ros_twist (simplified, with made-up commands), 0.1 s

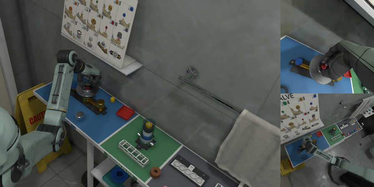R 670 407 114, 2 6 -100, 100 -7 2, 35, tips 18 29 148, 31 81 150, 8 85 150, -13 52 68. Camera 7 -450 988, 61 47 -64, 68 -72 12

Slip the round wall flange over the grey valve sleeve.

twist: {linear: {x: 0.001, y: 0.002, z: 0.010}, angular: {x: 0.00, y: 0.00, z: 0.00}}
gripper: {position: 0.047}
thumb: {thumb_x: -0.005, thumb_y: -0.145, thumb_z: 0.015}
index: {index_x: 0.005, index_y: 0.101, index_z: 0.005}
middle: {middle_x: 0.000, middle_y: 0.095, middle_z: 0.005}
ring: {ring_x: 0.000, ring_y: -0.007, ring_z: 0.030}
